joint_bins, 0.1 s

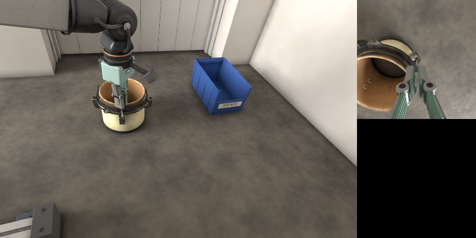R joints -21 75 248 248 0 -75 -119, 907 338 155, 0 0 -100, -63 -78 0, 5. Torso joints 142. Base. Camera 859 -141 555, 32 65 -69, 94 -32 13

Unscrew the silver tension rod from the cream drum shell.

128 128 128 128 128 128 128 52 128 128 128 128
